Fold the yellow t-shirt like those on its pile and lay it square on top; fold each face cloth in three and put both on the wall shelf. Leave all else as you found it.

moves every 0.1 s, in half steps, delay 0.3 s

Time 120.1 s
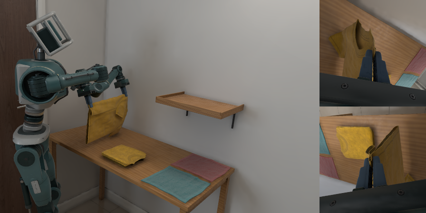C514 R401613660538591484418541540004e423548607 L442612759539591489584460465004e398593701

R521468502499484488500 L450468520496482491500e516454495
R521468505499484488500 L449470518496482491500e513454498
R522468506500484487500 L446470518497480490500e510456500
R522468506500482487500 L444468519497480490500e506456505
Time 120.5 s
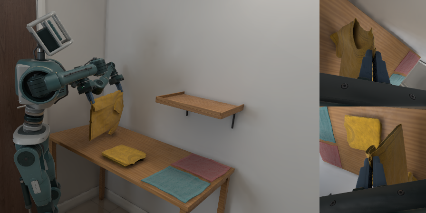C514 R404606660546588487418547532004e421542606 L434606763547588490584452476004e401586700

R524470509500482487500 L442468518496478488500e505454506
R526470511502482489500 L440468517496478488500e502458509
R524472512504482489500 L444472515498480491500e500464507
R521474512503484490500 L450476510500482493500e499468508
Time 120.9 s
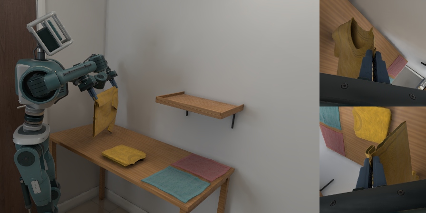C514 R409600661554584493419555522004e421537604 L422600767555584495583445489004e403577699

R517478510503486490500 L458478507500484493500e499466506
R517482510502488493500e500490493 L465482506500486493500e500460503
R512488506502492496500 L474488505501490494500e500466500
R509492506502494496500 L481492502499492496500e498472501
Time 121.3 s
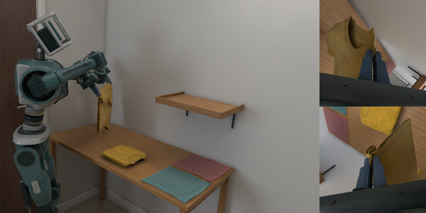C514 R414594663561579501421560513004e421533601 L411594770561579502579439502004e403569701

L490494503
hold
hold
R500500500
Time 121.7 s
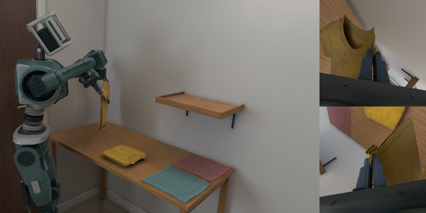C514 R416591665564577507423563509004e421532599 L405591771564577507576436508004e403562702

hold
hold
hold
hold
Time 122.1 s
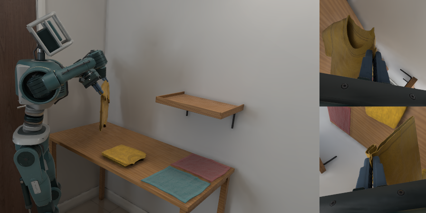C514 R416591665564576507423564508004e421532599 L404591772564576507576436509004e403561702

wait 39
L502500499
R502500499 L503500498 B500500502
R502500496 L506500498500502500500 B500499503
R504500495500502500500 L510500497 B500499505
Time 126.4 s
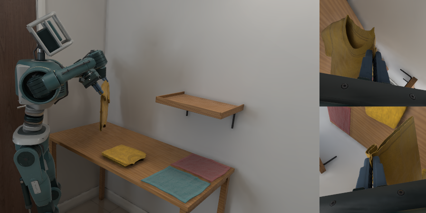C514 R416591665564576507423564508004e421532599 L404591772564576507576436509004e403561702

R504500495 L514500495500502500500 B500499506
R505500494500504500500 L516500495500502500500 B500499507
R505500494 L519500496500504500500 B500499508
R506500491500504500500 L521500495500504500500 B500498510
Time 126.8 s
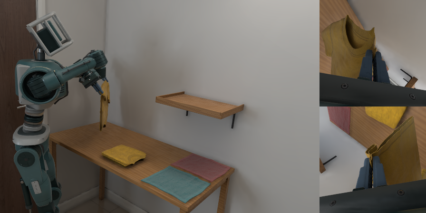C514 R416591665564576507423564508004e422532599 L404591771564577508576436509004e402561701

R507500490500504500500 L522500493500504500500 B500498512
R509500488500506500500 L526500491500504500500 B500498513
R509500488498506501500 L530498490500506500500 B500498513
R509500488497506500500 L533500491500506500500 B500498515
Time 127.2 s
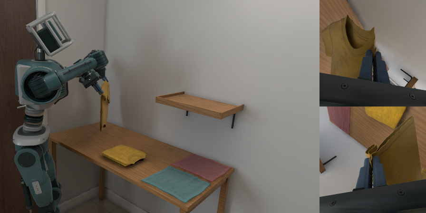C514 R416591665564576507423564508004e423532600 L405591771564577507576436509004e401561701

R510498487499506498500 L533500491502506499500 B500497516
R510498487502506499500 L536500488500506497500 B501497517
R511500484500508500500 L539498489499508498500 B501497518
R512500483500508500500 L542498489500508500500 B500497519
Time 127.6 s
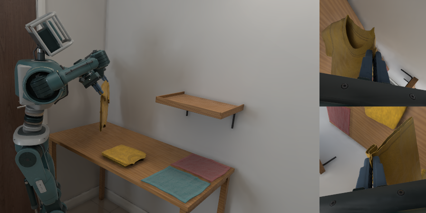C514 R416591665564577507423563508004e424532601 L404591771563577507576436508004e399561700

R512500483500508500500 L542500489500508500500 B500497520
R511500482500508500500 L542500486500508500500 B500496521
R514500482500508500500 L546500485500508500500 B500496522
R514500482499508498500 L548500484500508500500 B500496522
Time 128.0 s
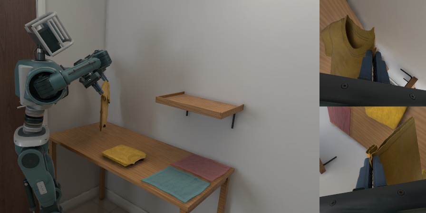C514 R417591665564577507423563508004e426531603 L405591772564577507576436508004e396561699

R515500479499510498500 L548500484500508500500 B500497523
R515500479500510500500 L549500486500510500500 B500496524
R516500481500510500500 L551500485499510498500 B500496525
R515500479500510500500 L552498483499510498500 B501496525
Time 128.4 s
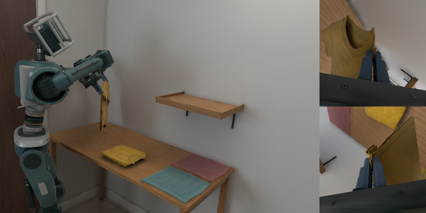C514 R417591665564576507423563508004e429531605 L405591771564577507576436508004e393562697

R515500479500510500500 L552498483500510500500 B501496524
R516498481500510500500 L554500485500510500500 B500496525
R516498478499510498500 L552500483502510499500 B500496525
R515498476499510498500 L551500482502508499500e510494480 B500496526
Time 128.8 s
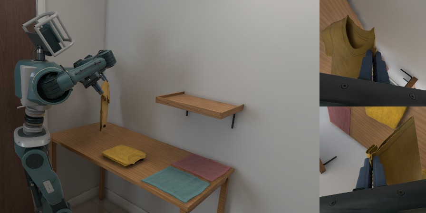C514 R416591665564576507423564509004e432531607 L404591771564577507576436509004e389562697

R515500479500510500500 L552500483500508500500 B500495526
R517502480498510501500 L555500484500510500500 B500495526
R516502478498510501500 L554500482500510500500 B501496525
R515500479500510500500 L552498483500510500500 B501496525
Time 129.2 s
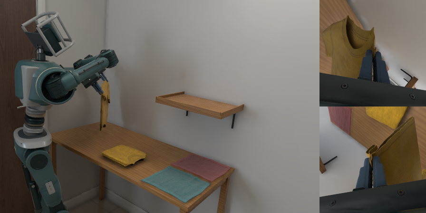C514 R416590665564576507423564508004e435530611 L404591771564577508576436509004e384561695

R516500481499510498500 L554500485500510500500 B500496525
R516498481499510498500 L551500485499510498500 B500496525
R515498479500510500500 L550498483499510498500 B500496524
R515500479500510500500 L549498486500508500500 B500496524
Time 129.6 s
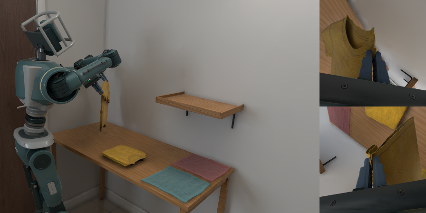C514 R416591665564577507423563508004e438530614 L405591771564577508576436509004e381561694

R515500479500510500500 L551500485500508500500 B500496523
R513500480500508500500 L546500485502508499500 B501496522
R514500482500508500500 L545500487502510499500 B501496522
R512500483499508498500 L545500487500508500500 B500497521
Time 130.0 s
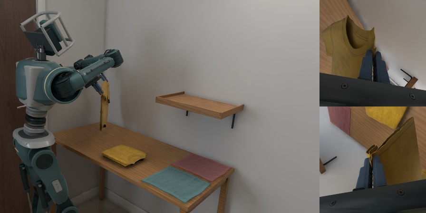C514 R416591665564577507423563508004e441530618 L404591771564577507576436509004e376561694

R512500483499508498500 L542500486500508500500 B500497520
R511498484500508500500 L539498489500508500500 B500497520
R512500483500508500500 L539500489500506500500 B500497519
R512500486500508500500 L537500490499506498500 B500497518
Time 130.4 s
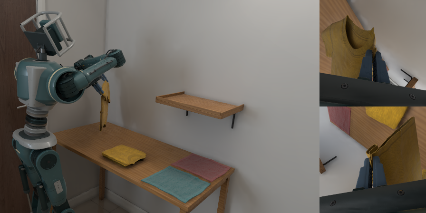C514 R417591665564577507423563508004e442530620 L405591771564577508576436508004e373561694

R509500486499506498500 L534500489499506498500 B500497516
R509500488500506500500 L531498492500506500500e500492497 B500497515
R509500488500506500500 L530500490500506500500e502494496 B500498514
R509498488 L527498493500504500500e502494496 B500498513
